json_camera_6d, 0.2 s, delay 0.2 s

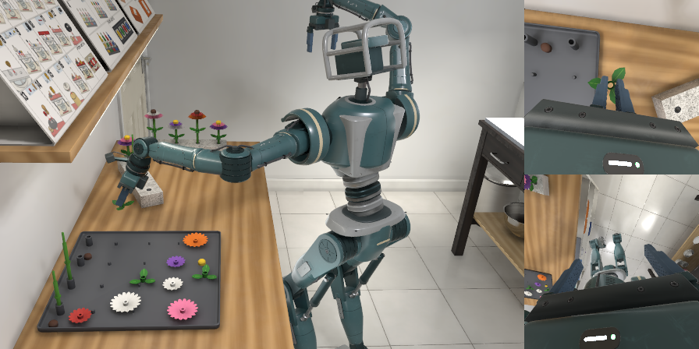R 232 -495 1939, -4 89 45, 83 -22 51, 110. L -442 81 1562, -47 78 42, 7 -44 90, 15. Base. Camera 899, 4 -89 -45
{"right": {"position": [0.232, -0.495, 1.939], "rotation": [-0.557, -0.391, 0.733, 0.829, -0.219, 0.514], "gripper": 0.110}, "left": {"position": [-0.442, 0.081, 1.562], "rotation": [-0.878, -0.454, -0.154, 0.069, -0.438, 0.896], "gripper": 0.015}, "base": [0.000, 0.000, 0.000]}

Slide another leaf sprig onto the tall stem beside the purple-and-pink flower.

{"right": {"position": [0.232, -0.495, 1.940], "rotation": [-0.557, -0.391, 0.733, 0.829, -0.219, 0.514], "gripper": 0.110}, "left": {"position": [-0.438, 0.006, 1.625], "rotation": [-0.878, -0.455, -0.151, 0.073, -0.437, 0.896], "gripper": 0.000}, "base": [0.000, 0.000, 0.000]}
